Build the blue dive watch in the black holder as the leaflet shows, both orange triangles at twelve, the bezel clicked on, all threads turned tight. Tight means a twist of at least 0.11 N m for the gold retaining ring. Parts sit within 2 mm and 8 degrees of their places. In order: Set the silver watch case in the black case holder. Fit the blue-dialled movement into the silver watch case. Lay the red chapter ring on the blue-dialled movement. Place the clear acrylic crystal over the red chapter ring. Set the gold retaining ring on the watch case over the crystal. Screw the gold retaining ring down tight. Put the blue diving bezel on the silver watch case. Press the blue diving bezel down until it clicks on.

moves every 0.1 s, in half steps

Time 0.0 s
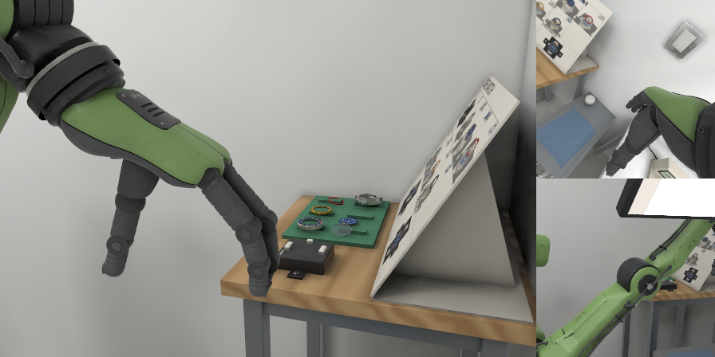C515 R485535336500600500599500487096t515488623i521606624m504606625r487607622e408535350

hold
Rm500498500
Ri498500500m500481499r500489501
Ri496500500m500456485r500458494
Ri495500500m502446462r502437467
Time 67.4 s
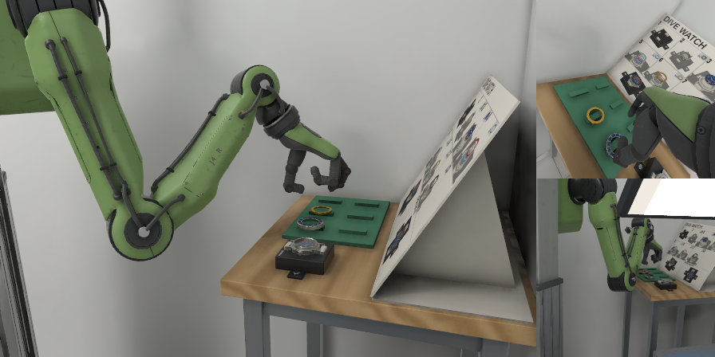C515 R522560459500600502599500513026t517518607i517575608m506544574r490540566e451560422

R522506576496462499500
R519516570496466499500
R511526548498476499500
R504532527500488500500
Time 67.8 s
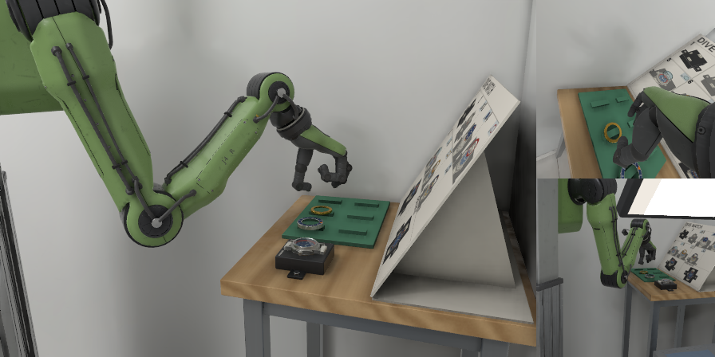C515 R525564472500600500594500533026t517518607i517575608m506544574r490540566e452560435

R499524509500496500500
R499508502
hold
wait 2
R500522500
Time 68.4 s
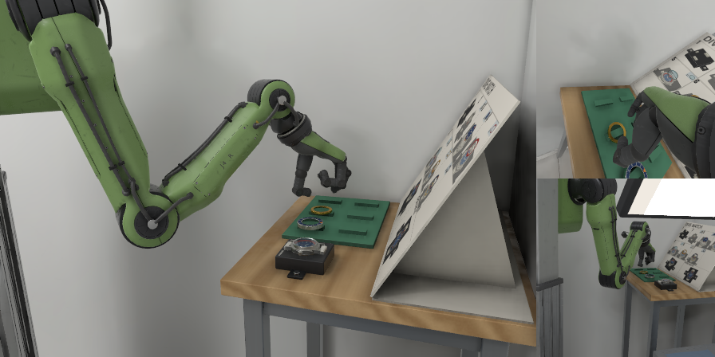C515 R525566472500600500594500534026t517518607i517575608m506544574r490540566e450560436

R500542500500500500500
R500544500
R500528500
R500514500
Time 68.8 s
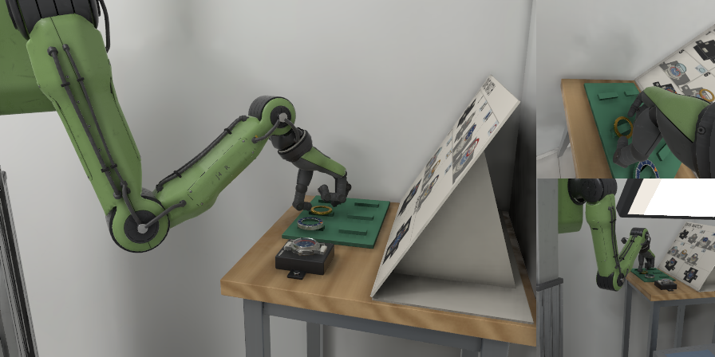C515 R525574472500600500594500534026t517518607i517575608m506544574r490540566e446561434

hold
hold
hold
Rt500505500i500495500
hold
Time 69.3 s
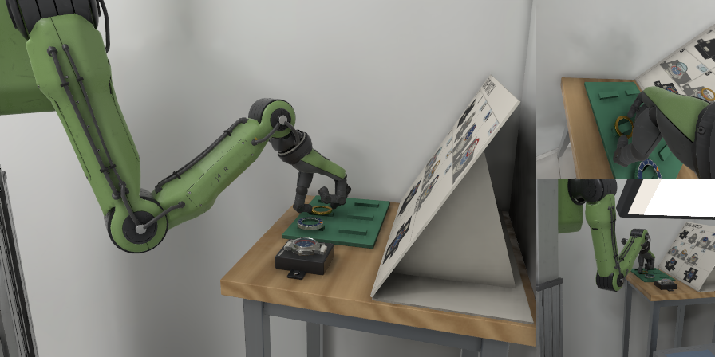C515 R525574472500600500594500534022t517521607i517572608m506544574r490540566e446561434

Ri500495500
Rt500498500i500499500
Rt500501499i501497498m500500499r500500499
Rt500504499i501495498m500500497r500500497
R499496502t500505498i501494498
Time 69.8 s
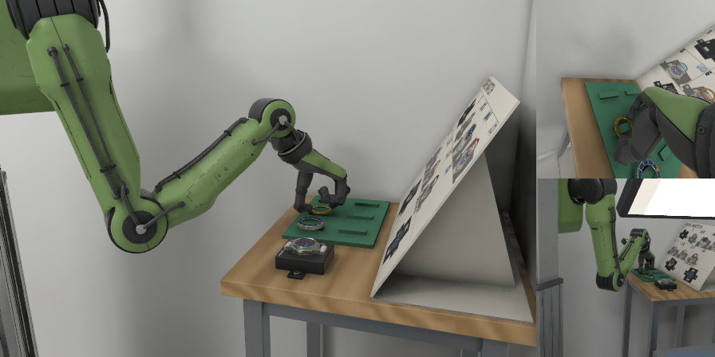C515 R525574472500600500594500534022t517520607i517571607m506544573r490540564e446561434

R499488502t500506498i501493498m500500497r500500497
R500476500m500500497r500500497
R500464500m500500497
R500466500m500500497r500500497
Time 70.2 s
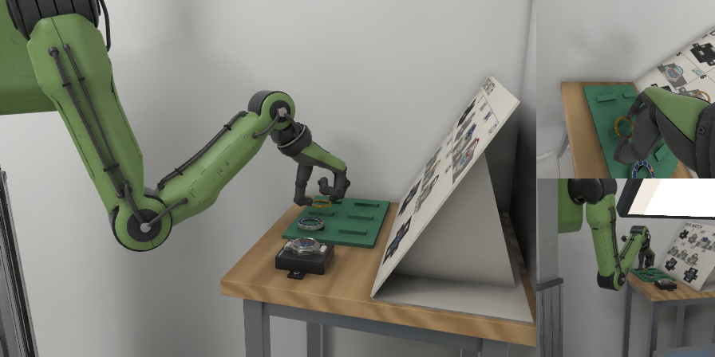C515 R525570472500600500594500534022t517521607i517571608m506544569r490540561e448561435

R500482500
R500494500m500500497r500501497
hold
Rm500500497
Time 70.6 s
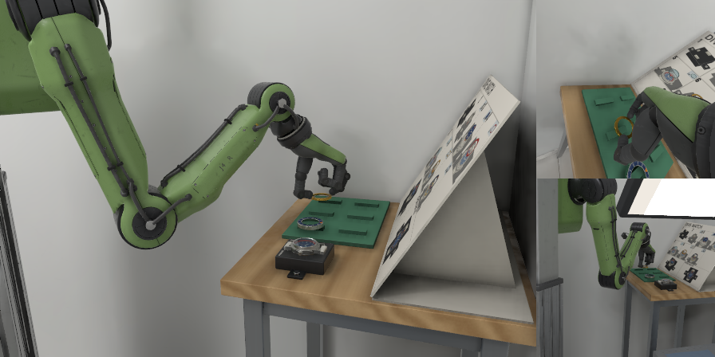C515 R525567472500600500594500534022t517521607i517571608m506544565r490541557e449560435

R503496492504506498500m500501498r500501499
R510490478509520494500
R514484464513530492500
R516482458515532491500m500501499r500501499
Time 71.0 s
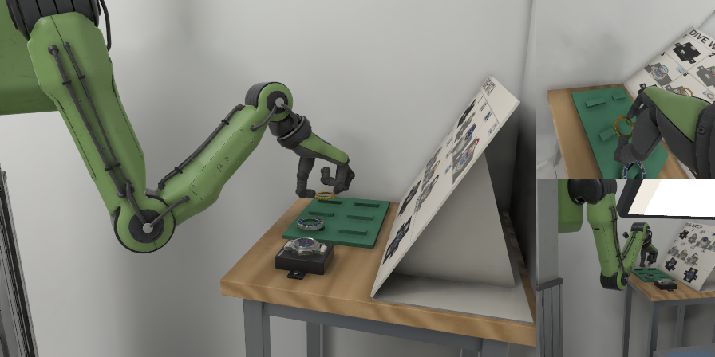C515 R527565468504600505597495523022t517521607i517571608m506545563r490542556e449561430

R514484454515532491500
R514484449515532491500
R510488444514534493500
R506494437512534496500
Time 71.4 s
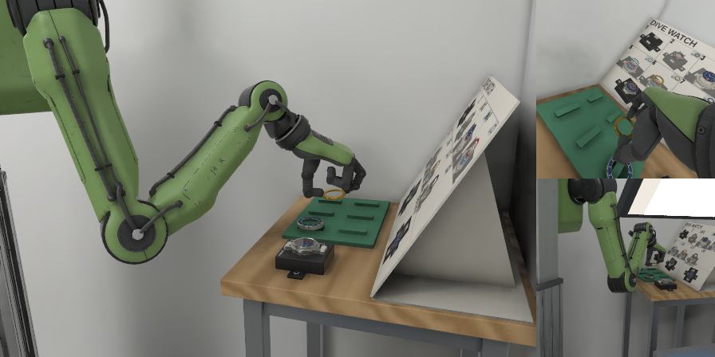C515 R530562458512598514599488498022t517521607i517571608m506545563r490543555e449560417

R497498431510534499500
R489500426506536502500
R477500425503536507500
R467500426498534511500
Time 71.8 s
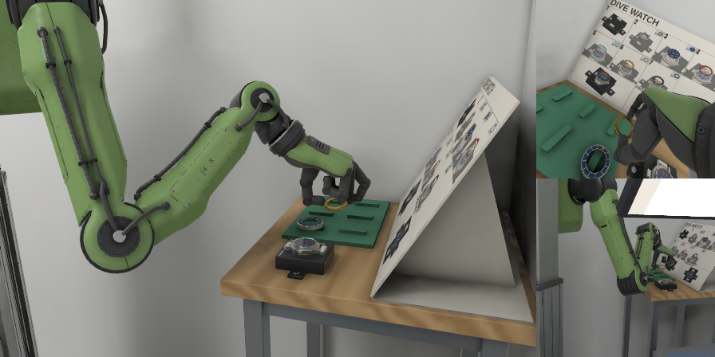C515 R528562444515598516596490472022t517521607i517571608m506545563r490543555e448556402

R459500428493534514500
R454498431490532515500
R452502438489530517500
R454510443489528517500
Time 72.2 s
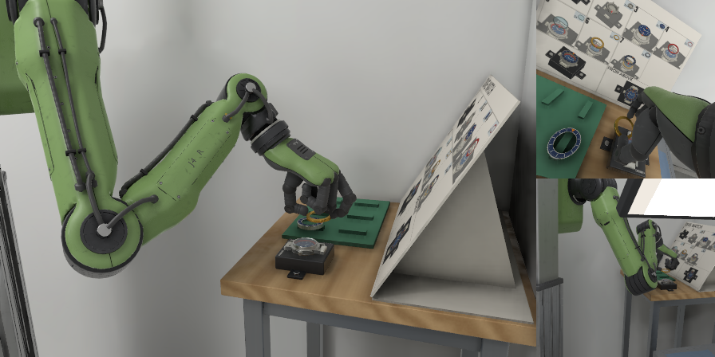C515 R518562429508599508587497451022t517521607i517571608m506545563r490543555e448551391

R463522459491520513500
R479530477497510508500
R493528493
hold
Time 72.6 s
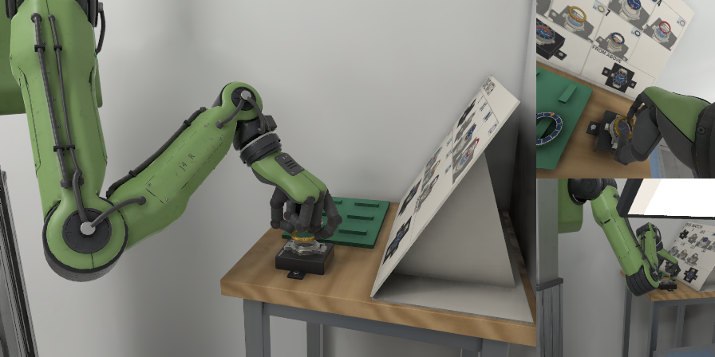C515 R513568423502600504582501443022t517521607i517571608m506545563r490543555e444550387

R500504500499500502500
hold
hold
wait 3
R501504503500498500500
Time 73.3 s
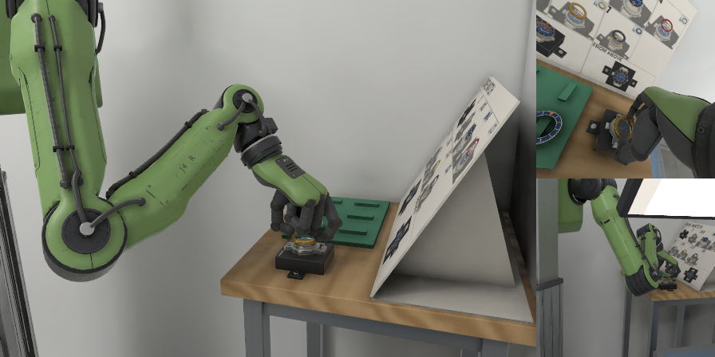C515 R513568423501600504582501443022t517521607i517571608m506545563r490543555e444550387

R501510503500496500500
R502510501
R500508500
hold
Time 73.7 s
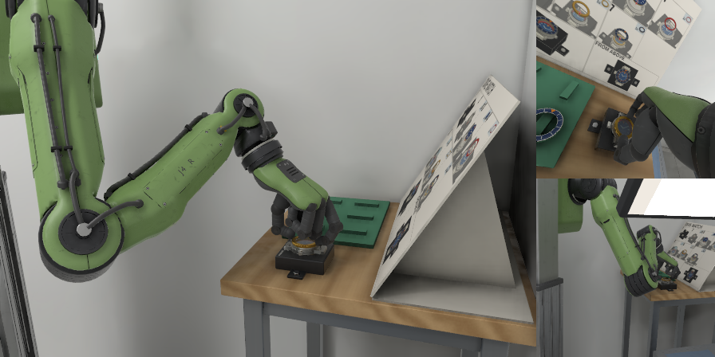C515 R513570423501600504583501445022t517521607i517571608m506545563r490543555e443550387

hold
R500502500500500500500t500504499i500495499
Rt500501500i500498500
Rt500499500i500501500
Rt500498500i500502500
Rt499496500i500504500
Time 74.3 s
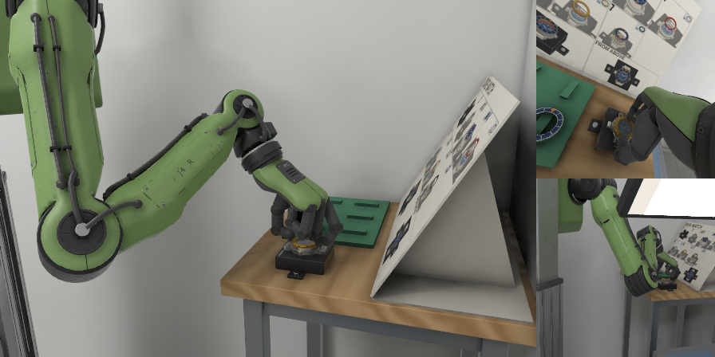C515 R513570423501600504583501445024t517520607i517572608m506545563r490543555e443550386

Ri499504500
Ri500504500m500499505r500498505
Rm500498507r500499505
R502498501499496502500i500501500m500498507r500499505
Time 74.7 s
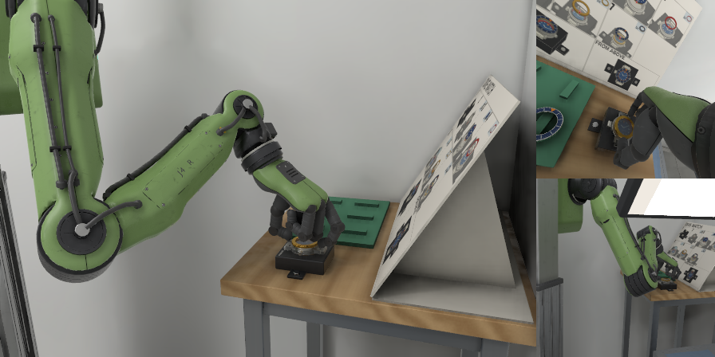C515 R513570423501600504583501445029t516517607i517577608m506544567r490541559e443550386

R502498501491480503500m500500506r500499505
R501498503481462507500m500500504r500499505
R501500503475450510500m500500503
R502500504470444509500r500500502
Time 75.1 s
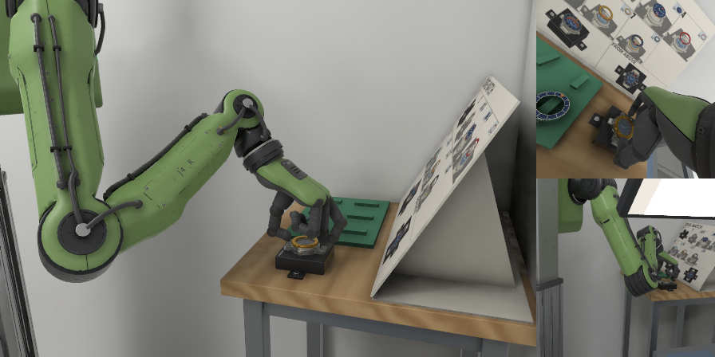C515 R513570423497600492594500465028t516517607i516577608m506543573r490540565e443550387

R502500504467436507500
R499500504465428503500
R497500505463424497500
R495500504461422494500
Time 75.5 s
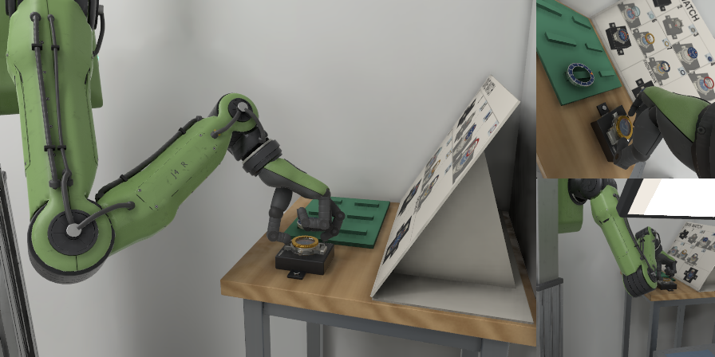C515 R514570423505594467599499514028t516517607i516577608m506543574r490540566e440550384

R495502504463422487500
R496502502465424484500
R496502502472430481500
R494502501479440481500
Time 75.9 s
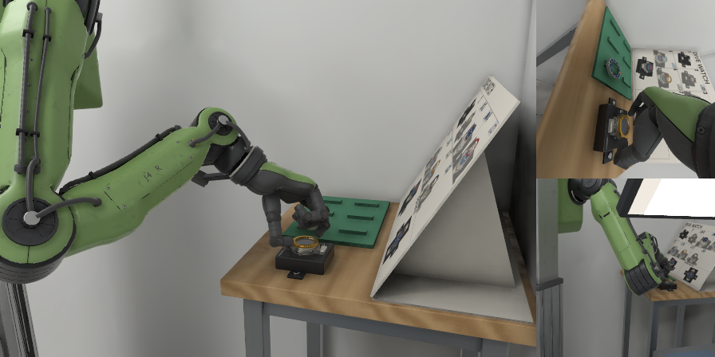C515 R514569423537582455577500563028t516517607i516577608m506543574r490540566e433542373

R496504499485452486500
R497504501492462490500
R499504502498478496500
hold
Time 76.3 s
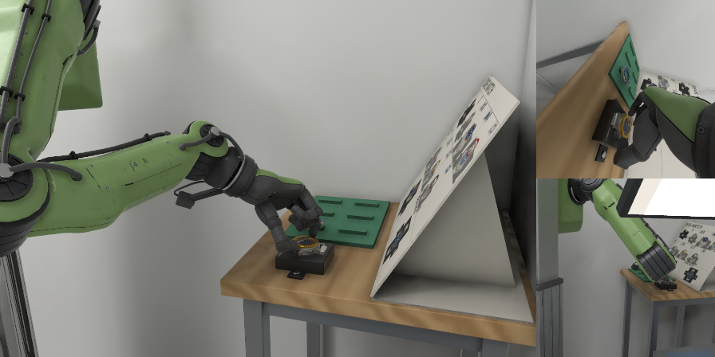C515 R515570423554575463557500582028t516517607i516577608m506543574r490540566e434529361

R500500500500500500500
hold
Rt501505500i500496500
Rt501506500i500495500
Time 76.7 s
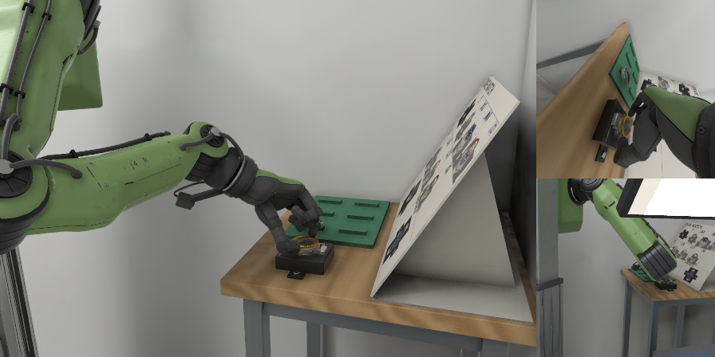C515 R515570423554575463557500582025t516519607i516575608m506543574r490540566e434528361

Ri501495500
Rt500500499i500499500
Rt500500499i500498499
Rt500503499i500496498m500500497r500500497
R500500500500502500500t500505499i501494498
R500500500502512504500t500503499i500496499m500500497r500500497
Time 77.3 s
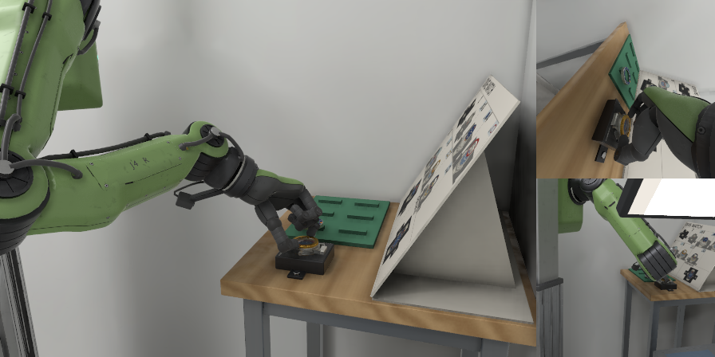C515 R515570423554575462557500582022t516521606i517572607m506543572r490540564e434529361

R502500501506526506500t501505499i501494499m500500497r500500497
R502500501508534510500t501506499i501493499m500500497r500500497
R502500501511538512500m500500497r500500497
R504500501515544514500i501493498m500500497r500501497
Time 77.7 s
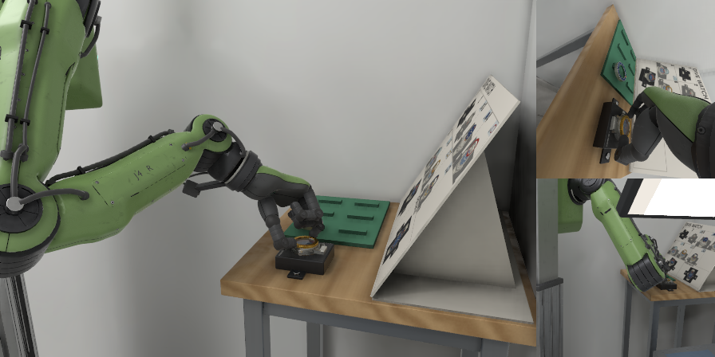C515 R514570423541580457573499568022t516521607i517572608m506543568r490540560e432540371

R504500498521552516500
R505500496526558515500m500500497r500501498
R505500496529564514500
R503500495533570512500m500501498r500501498
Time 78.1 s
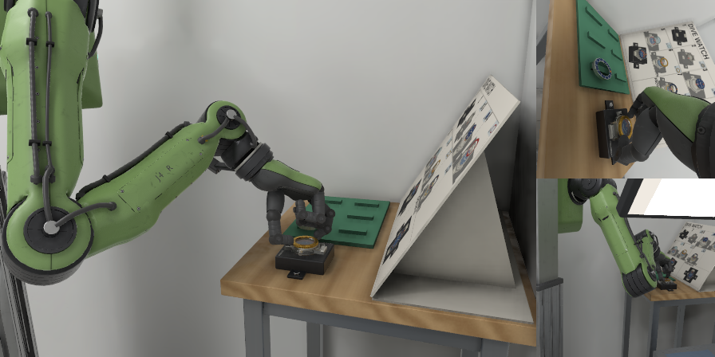C515 R514570423515591461594499534022t516521607i517572608m506543564r490542557e437548382

R504502493536574507500
R503502492537576503500
R500502493535574497500
R500504493536568493500
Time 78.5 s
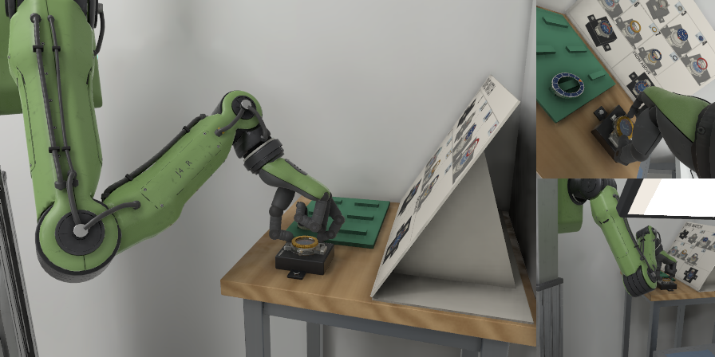C515 R514570424497599484598500482022t516521607i517572607m506544563r490543556e443551387

R497504493534564489500
R497504493533556486500
R497504493529548485500t501504499i500496500r500500501
R498504496518528490500m500500501r500500502
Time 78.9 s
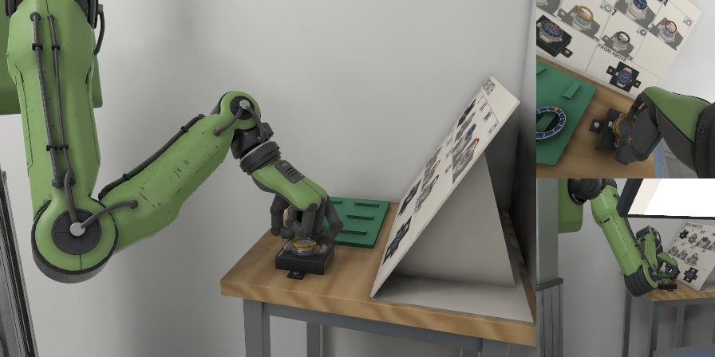C515 R513570424505600507583500444022t516521607i517572607m506544563r490543556e442550385

R498504496508512496500
Rt501505498i500495499m500500502
Rt501506498i501495499m500500501
R501504498t500506498i501496499
